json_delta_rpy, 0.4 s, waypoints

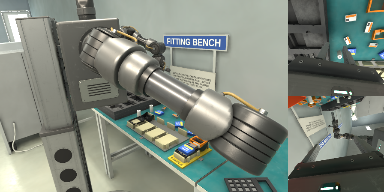R 442 -116 213, 0 100 0, -100 0 0, 110. L 458 409 109, -1 0 -100, 11 -99 0, 43. Base. Camera 22 -807 553, 24 91 -34, 96 -29 -8

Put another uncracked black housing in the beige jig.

{"right": {"position": {"x": -1.7, "y": 2.1, "z": 1.2}, "rotation": {"roll": -0.1, "pitch": -0.1, "yaw": 0.0}}, "left": {"position": {"x": -2.5, "y": 2.1, "z": 0.7}, "rotation": {"roll": -0.2, "pitch": -0.2, "yaw": 0.0}}, "base": {"forward": -45.5, "left": -3.9, "turn_left": 10.1}}
